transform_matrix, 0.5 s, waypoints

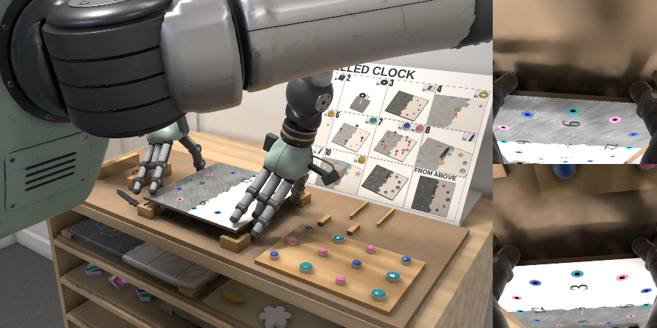R 495 -122 49, 0 26 -97, -100 2 0, 106, tips 0 -62 145, 23 101 131, 0 61 146, -23 102 130. L 496 124 48, 0 -26 -97, 100 1 0, 106, tips 0 62 145, 23 -103 129, 0 -61 146, -23 -101 131. Base. Camera -210 -577 465, 75 56 -36, 59 -80 -1
right matrix: -0.019 -1.000 0.004 0.495 -0.967 0.019 0.256 -0.122 -0.256 0.001 -0.967 0.049; gripper: 0.106; thumb: 0.000 -0.062 0.145; index: 0.023 0.101 0.131; middle: 0.000 0.061 0.146; ring: -0.023 0.102 0.130
left matrix: -0.004 1.000 0.003 0.496 0.966 0.005 -0.257 0.124 -0.257 0.002 -0.966 0.048; gripper: 0.106; thumb: 0.000 0.062 0.145; index: 0.023 -0.103 0.129; middle: 0.000 -0.061 0.146; ring: -0.023 -0.101 0.131
base: 0.000 0.000 0.000

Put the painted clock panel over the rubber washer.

right matrix: -0.010 -1.000 0.001 0.496 -0.967 0.010 0.256 -0.119 -0.256 0.002 -0.967 0.039; gripper: 0.108; thumb: 0.000 -0.064 0.145; index: 0.023 0.103 0.129; middle: 0.000 0.062 0.147; ring: -0.023 0.103 0.129
left matrix: -0.003 1.000 0.007 0.496 0.964 0.004 -0.265 0.120 -0.265 0.006 -0.964 0.038; gripper: 0.112; thumb: 0.000 0.065 0.144; middle: 0.000 -0.064 0.147; ring: -0.023 -0.104 0.128
